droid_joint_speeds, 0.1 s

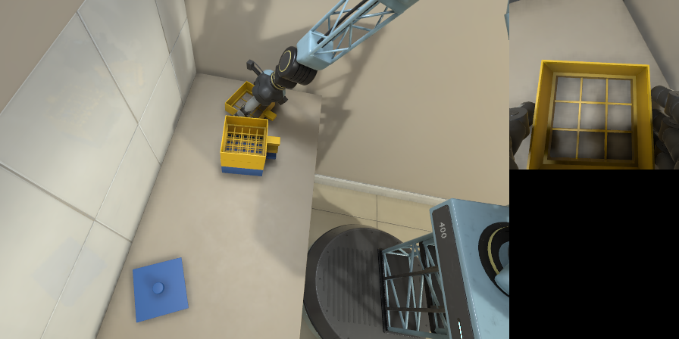R joints 54 49 15 106 36 -3 34, 651 -496 45, 43 -23 -87, -47 -88 0, 130, tips 0 -78 176, 30 74 178, 0 75 178, -30 74 179. Torso joints 523. Camera 602 145 811, 0 -44 -90, -99 -13 6

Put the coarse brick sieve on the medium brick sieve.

[0.00, 0.00, 0.00, 0.00, 0.00, 0.00, 0.00, 0.17, 0.000, 0.007, 0.015, 0.000, 0.000, 0.000, 0.000, 0.013, 0.005, 0.000, 0.018, 0.004, 0.000]
